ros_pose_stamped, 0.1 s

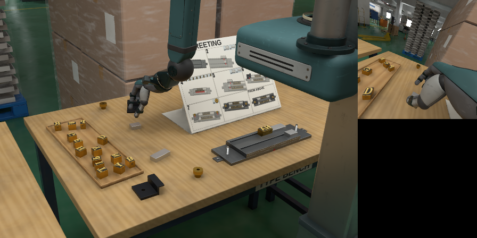R 586 201 937, 17 37 -91, 98 -11 14, 21, tips 15 21 124, 16 72 126, 6 43 74. Base. Camera -449 706 1450, 76 -49 -43, -54 -84 1
pose: {position: {x: 0.5860, y: 0.2011, z: 0.9371}, orientation: {x: -0.718, y: -0.664, z: -0.193, w: 0.081}}
gripper: {position: 0.0214}
thumb: {thumb_x: 0.0149, thumb_y: 0.0214, thumb_z: 0.1243}
index: {index_x: 0.0155, index_y: 0.0720, index_z: 0.1258}
middle: {middle_x: 0.0061, middle_y: 0.0434, middle_z: 0.0743}
base: {forward: 0.0000, left: 0.0000, turn_left: 0.000}

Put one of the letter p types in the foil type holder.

pose: {position: {x: 0.6294, y: 0.2487, z: 0.9369}, orientation: {x: -0.735, y: -0.623, z: -0.234, w: 0.131}}
gripper: {position: 0.0213}
thumb: {thumb_x: 0.0151, thumb_y: 0.0207, thumb_z: 0.1243}
middle: {middle_x: 0.0058, middle_y: 0.0435, middle_z: 0.0737}
